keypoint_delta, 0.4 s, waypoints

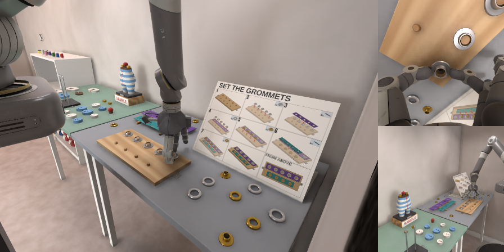R -53 399 622, 0 100 0, 15 0 99, 34, tips 0 -30 158, 30 111 167, 0 26 160, -30 111 168. Camera 435, 1 41 91, 100 -1 0

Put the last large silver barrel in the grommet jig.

R500515501502500504500501495t500501499i500502499m500498500r500503498
